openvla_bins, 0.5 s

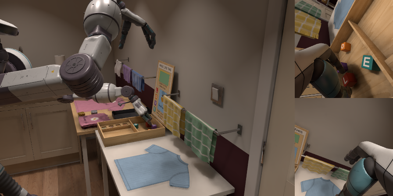R -52 -249 1169, 2 95 31, 99 -6 12, 119, tips 21 -14 152, 30 130 154, 6 130 155. L 3 165 1736, 47 74 49, -45 -28 85, 25, tips 22 -27 153, 22 -89 154, 9 -54 93. Base. Camera 1543, -1 -95 -31

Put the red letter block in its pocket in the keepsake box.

128 128 128 128 128 128 255 128 128 128 128 128 128 128 128 128 128 134 130 128 128 128 45 128 126 129 129 129 129 128 128 128 128 128 128
